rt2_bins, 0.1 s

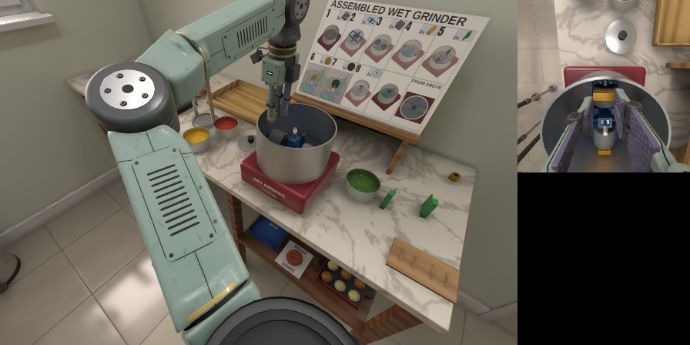R 783 107 1010, 2 4 -100, 91 -41 0, 31. Base. Camera 234 19 1348, 67 17 -73, 24 -97 0

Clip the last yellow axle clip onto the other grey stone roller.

0 129 128 124 128 128 128 255 128 128 128
